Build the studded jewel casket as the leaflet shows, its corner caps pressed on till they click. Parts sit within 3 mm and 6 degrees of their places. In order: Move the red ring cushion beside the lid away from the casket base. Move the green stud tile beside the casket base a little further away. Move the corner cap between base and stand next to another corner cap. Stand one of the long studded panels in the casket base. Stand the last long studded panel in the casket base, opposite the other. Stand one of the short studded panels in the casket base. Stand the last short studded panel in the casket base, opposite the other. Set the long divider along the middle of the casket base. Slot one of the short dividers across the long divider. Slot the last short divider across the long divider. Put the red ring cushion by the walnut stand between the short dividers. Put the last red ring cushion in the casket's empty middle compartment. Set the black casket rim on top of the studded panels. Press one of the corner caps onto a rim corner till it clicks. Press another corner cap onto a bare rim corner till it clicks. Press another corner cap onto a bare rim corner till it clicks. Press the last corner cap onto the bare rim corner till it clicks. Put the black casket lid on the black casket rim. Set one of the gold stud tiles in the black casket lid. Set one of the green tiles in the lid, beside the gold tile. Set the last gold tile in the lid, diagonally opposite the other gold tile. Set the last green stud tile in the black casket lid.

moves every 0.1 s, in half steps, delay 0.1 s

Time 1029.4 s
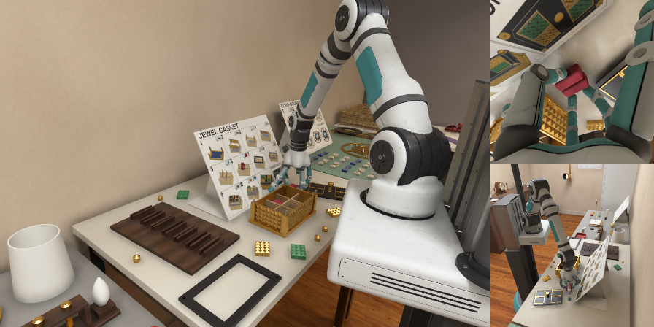C520 R550623515500600500582500442038t500473646i610464632m515522646r484522646l391465632e566482451

Ri494502505l506502505
Rt500517492i494502505m492488494r507488494l506502505
Ri494502505l506502505
Ri494502504m493488494l506502504
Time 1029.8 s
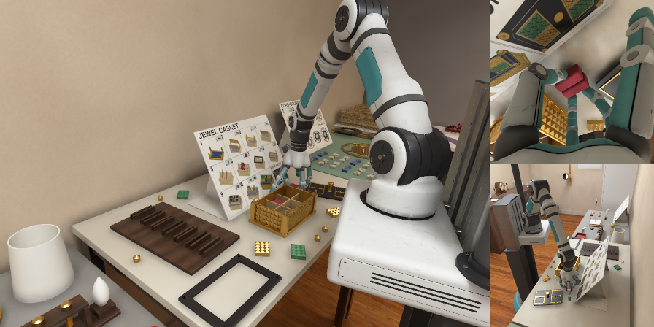C520 R550623515500600500582500442037t500473646i604466637m515522646r485522645l397467637e566482451

Ri494502504l506502504
R501496498i495501503m493487494l507502504
R501486498i494502504l507502504
R499470497
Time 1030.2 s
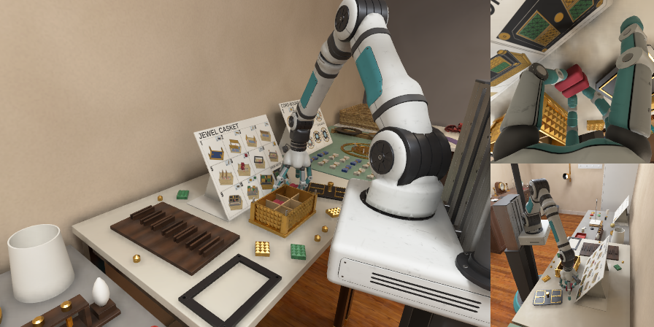C520 R550622515500600500582500442037t500473646i597468642m515522646r485522645l405469642e566482450

R500442491l505502503
R499420481
R494406460
R491408438500502500500
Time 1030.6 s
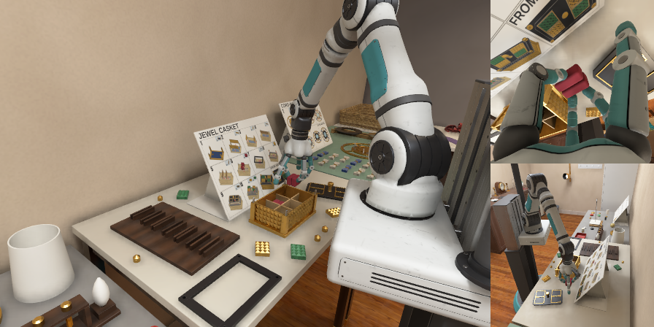C520 R549604510500600501582501442037t500473646i594470644m515522646r485522645l409471645e568474439

R485426414498504499500
R483446397498504499500m494487494r506488495l501500500
R482464387
R483474386497504501500
